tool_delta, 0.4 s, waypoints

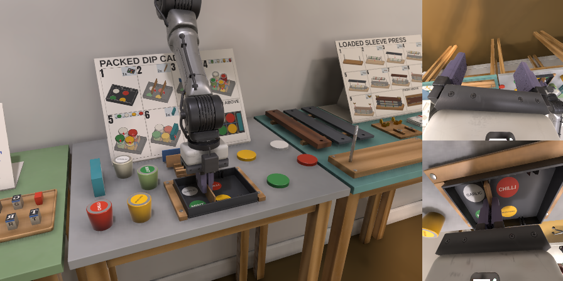R -19 401 620, 0 100 0, 94 0 35, 3. L 437 175 325, 0 100 0, -100 0 -1, 94. Base. Camera 1231, 0 42 91, 100 1 0

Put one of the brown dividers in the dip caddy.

R501501500500500500521 L500500500 B500500500
